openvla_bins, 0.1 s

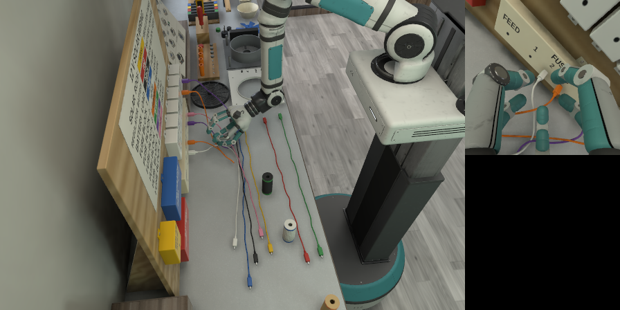R -65 -73 1244, -81 56 17, -20 -53 82, 46, tips 0 -31 146, 30 -10 146, 18 25 146, -18 25 146, -30 -10 146. Base. Camera 1059, -5 -65 -76

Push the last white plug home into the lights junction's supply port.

134 141 118 129 120 115 74 128 128 128 128 128 128 128 128 128 128 128 128 128 128 128 128 128 128
